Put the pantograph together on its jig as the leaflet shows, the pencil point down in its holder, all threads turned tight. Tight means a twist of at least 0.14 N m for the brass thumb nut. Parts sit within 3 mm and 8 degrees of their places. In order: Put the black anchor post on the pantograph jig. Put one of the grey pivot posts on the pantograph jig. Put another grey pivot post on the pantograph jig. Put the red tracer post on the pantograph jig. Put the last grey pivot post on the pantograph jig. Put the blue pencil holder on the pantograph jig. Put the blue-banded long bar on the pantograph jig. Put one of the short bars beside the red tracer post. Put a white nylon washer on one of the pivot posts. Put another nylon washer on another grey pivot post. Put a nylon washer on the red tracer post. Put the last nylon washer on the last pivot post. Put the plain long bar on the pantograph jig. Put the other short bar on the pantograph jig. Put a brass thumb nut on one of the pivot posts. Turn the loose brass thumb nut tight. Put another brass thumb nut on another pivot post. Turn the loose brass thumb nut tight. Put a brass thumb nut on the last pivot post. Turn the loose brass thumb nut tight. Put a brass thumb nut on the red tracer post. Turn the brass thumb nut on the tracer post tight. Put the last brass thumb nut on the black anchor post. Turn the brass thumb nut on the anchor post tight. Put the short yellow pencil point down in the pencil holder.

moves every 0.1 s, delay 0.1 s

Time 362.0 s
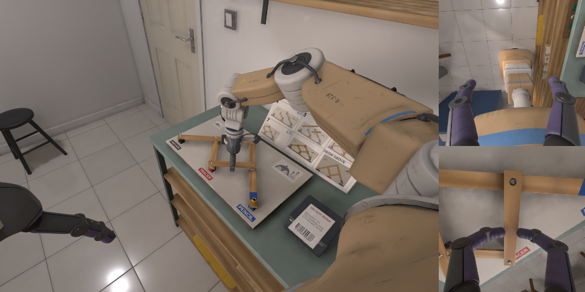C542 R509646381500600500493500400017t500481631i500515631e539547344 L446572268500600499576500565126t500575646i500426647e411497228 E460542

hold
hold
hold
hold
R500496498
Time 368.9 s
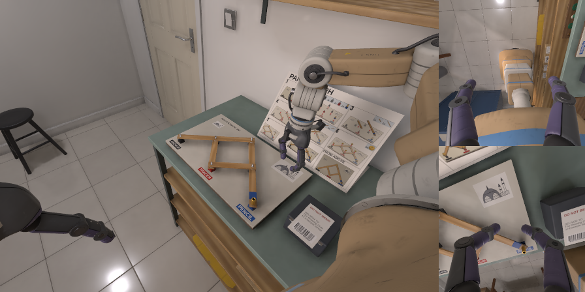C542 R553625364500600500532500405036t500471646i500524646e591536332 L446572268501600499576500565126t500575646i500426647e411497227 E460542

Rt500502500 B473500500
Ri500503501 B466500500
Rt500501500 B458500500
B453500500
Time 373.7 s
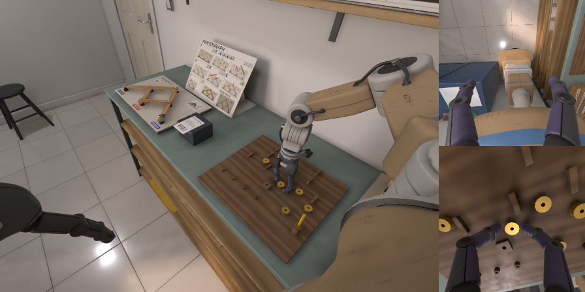C542 R552653366500600500531500405036t500473646i500526647e582547338 L446572268500600499576500565126t500575646i500426647e410497228 E460542

Rt500505500i500495500
hold
Rt500505500i500495500
Rt500505500i500495500
Rt500505500i500495500
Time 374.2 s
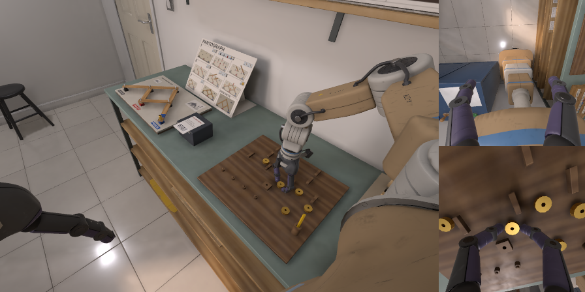C542 R552653366500600500531500405026t500479646i500521647e582547338 L446572268500600499576500565126t500575646i500426647e410497228 E460542

Rt500505500i500495500
Rt500503499i500495498
Rt500506497i500489496
Rt500510495i500483493
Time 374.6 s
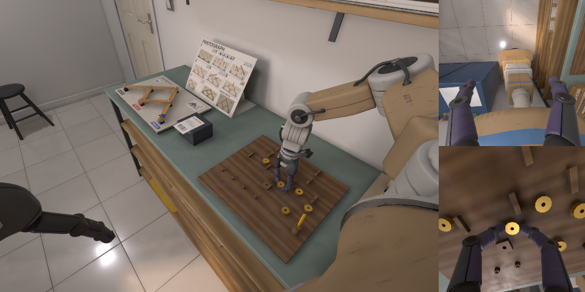C542 R552653366500600500531500405022t500481646i500519647e582546338 L446572268500600499576500565126t500575646i500426647e410497228 E460542

Rt500511496
Ri500484494
hold
hold
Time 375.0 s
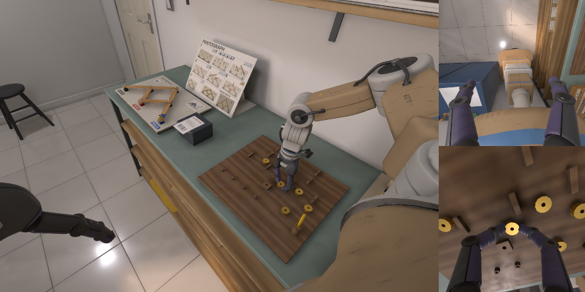C542 R552653366500600500531500405019t500482646i500518646e582547338 L446572268500600499576500565126t500575646i500426647e410497228 E460542

R500488498
R500477498
R500461499
R501448499500498500500
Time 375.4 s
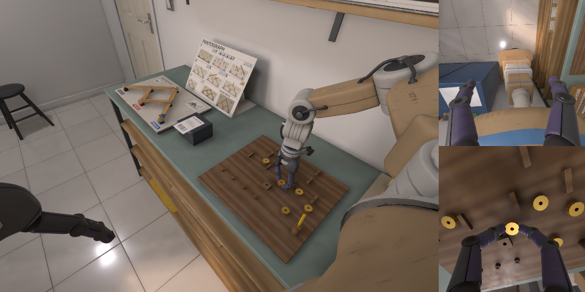C542 R552647365500600500531500405019t500482646i500518646e586543336 L446572268500600499576500565126t500575646i500426647e410497228 E460542

R504443502500488500500
R508448506499476500500
R511466510499464499500
R514486513500455499500
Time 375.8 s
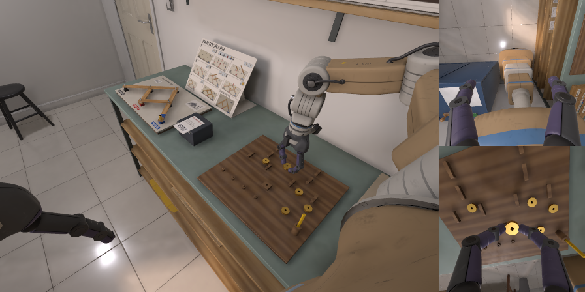C542 R554626368499600501552501415019t500482646i500518646e591539333 L446572268500600499576500565126t500575646i500426647e410497228 E460542

R514496515500452499500
R515498514500451499500e493494503
R515498513500452499500
R514497512501456500500
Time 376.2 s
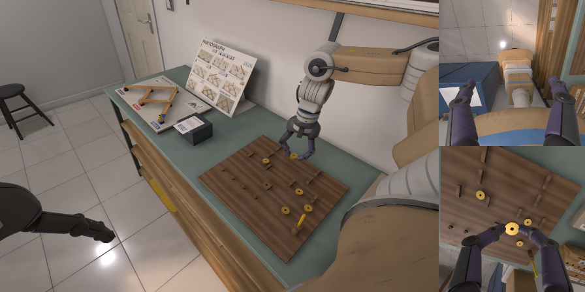C542 R560625374500600500595500467019t500482646i500518646e589537334 L446572268500600499576500565126t500575646i500426647e410497228 E460542

R511498509501465500500
R508498506501476500500
R504498503501488500500
hold
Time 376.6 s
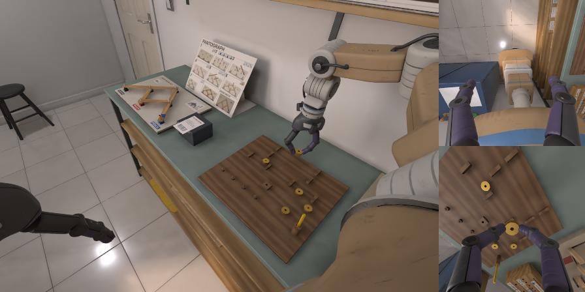C542 R565625378499600500599501512019t500482646i500518646e589537334 L446572268500600499576500565126t500575646i500426647e410497228 E460542

R499498498500499499500
hold
hold
hold
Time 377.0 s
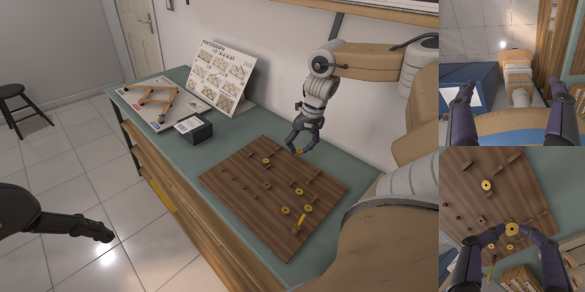C542 R564625379500600500599500513019t500482646i500518646e588537334 L446572268500600499576500565126t500575646i500426647e410497228 E460542

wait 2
R501498497
hold
R500498498
hold
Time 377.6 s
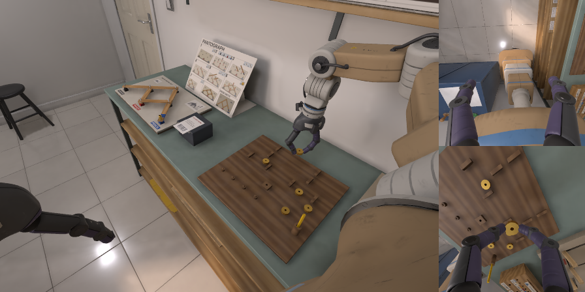C542 R565625378500600500599500513019t500482646i500518646e589537334 L446572268500600499576500565126t500575646i500426647e410497228 E460542

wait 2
B502500500
B505500500
B508500500
B511500500
